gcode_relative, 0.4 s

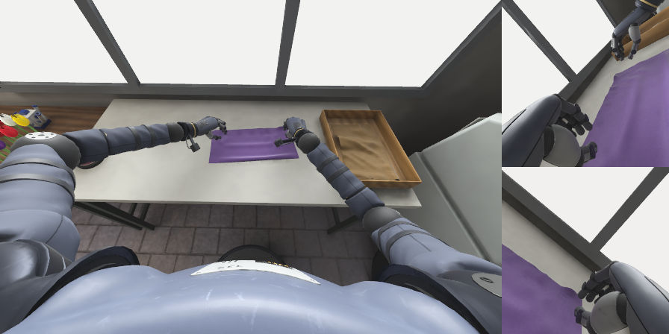R 682 -131 63, 44 8 -89, 88 14 45, 13, tips 16 35 123, 21 62 125, 4 65 125, -13 65 122, -27 67 110. L 647 171 63, 32 -33 -89, -61 64 -46, 18, tips 15 -31 124, 21 -64 125, 4 -65 125, -12 -65 121, -28 -67 109. Base. Head 3 58. Camera 119 4 639, 53 3 -85, 6 -100 0

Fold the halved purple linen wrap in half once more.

T1 G91 G1 X0.3 Y8.6 Z-39.6 A0.3 B-0.5 C-2.0 S19.7
T1 M100 (thumb) -0.9 -4.8 1.5
T1 M100 (index) 0.0 2.2 1.0
T2 G91 G1 X-2.5 Y-8.2 Z-39.3 A-0.1 B-0.8 C-1.8 S20.2
T2 M100 (thumb) 0.0 7.4 1.5
T2 M100 (index) 0.0 -2.7 0.6
